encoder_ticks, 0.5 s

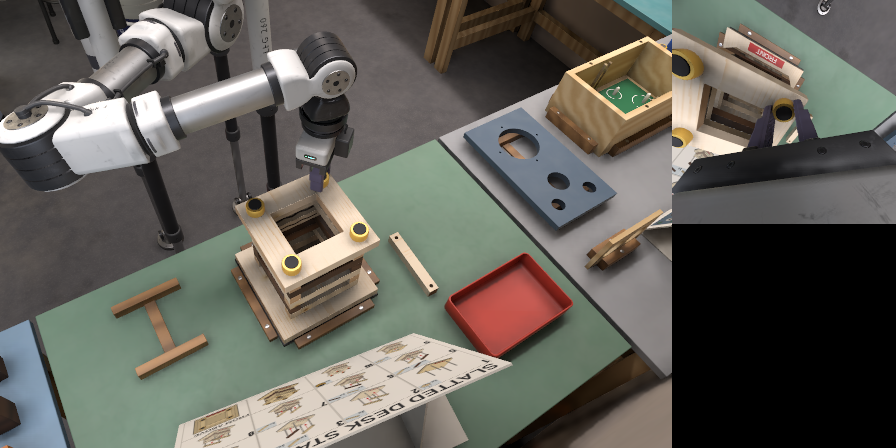R joints 60 92 -74 139 -76 99 -141, 544 48 206, 0 0 -100, -65 76 0, 27. Torso joints 660. Base. Camera 980 -242 841, -45 34 -83, 53 84 6
2735,3100,1208,3625,1182,3169,446,27,660,0,0,2048

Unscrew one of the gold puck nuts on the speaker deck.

2734,3090,1211,3624,1178,3179,355,42,661,0,0,2048
